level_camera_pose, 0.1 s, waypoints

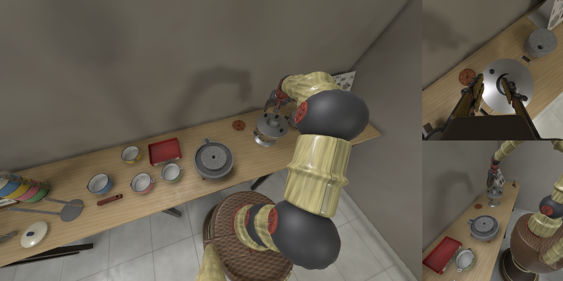R 381 648 650, 12 92 38, 95 0 -32, 46. Head -9 57. Camera 940, 0 84 54, 100 0 0
R595662413512592538595500468046 E500500

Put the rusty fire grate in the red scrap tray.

R590665415511591539596501472046
